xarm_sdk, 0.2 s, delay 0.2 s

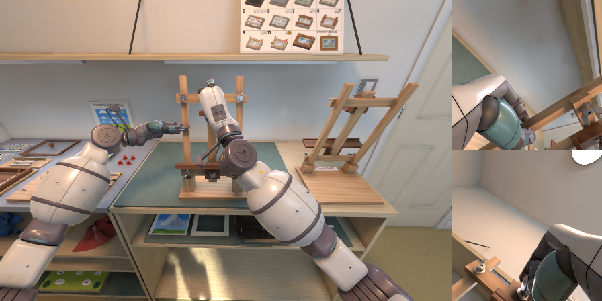R 830 59 1257, 98 18 4, -8 22 97, 0, tips 30 53 100, 26 57 153, 9 55 93. L 869 160 1122, 0 -100 0, -96 0 26, 1, tips 22 -43 153, 24 -73 155, 9 -56 78. Base. Head 0 30. Camera 234 0 1393, 87 0 -50, 0 -100 0
right.set_servo_cartesian([830.2, 58.7, 1256.8, 87.9, 13.5, 99.7])
right.set_gripper_position(0)
right.move_thumb(29.6, 53.0, 100.3)
right.move_index(26.2, 57.2, 152.7)
right.move_middle(8.5, 54.5, 93.0)
left.set_servo_cartesian([869.5, 160.0, 1122.3, 89.8, -74.7, 0.0])
left.set_gripper_position(7)
left.move_thumb(22.1, -43.1, 153.2)
left.move_index(23.9, -73.1, 154.9)
left.move_middle(8.9, -55.6, 78.1)
base.move(0.0, 0.0, 0.0)
head.move(0.1, 30.1)

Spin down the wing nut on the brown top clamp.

right.set_servo_cartesian([830.8, 53.4, 1261.2, 87.8, 13.5, 99.7])
right.move_thumb(30.6, 55.2, 100.2)
right.move_index(25.1, 59.9, 154.0)
right.move_middle(8.9, 54.4, 93.1)
left.set_servo_cartesian([869.1, 160.3, 1122.7, 89.8, -74.8, -0.1])
left.set_gripper_position(0)
left.move_thumb(24.1, -65.1, 145.2)
left.move_index(27.9, -49.1, 144.9)
left.move_middle(8.8, -55.7, 78.0)
base.move(-0.1, -0.1, 0.0)
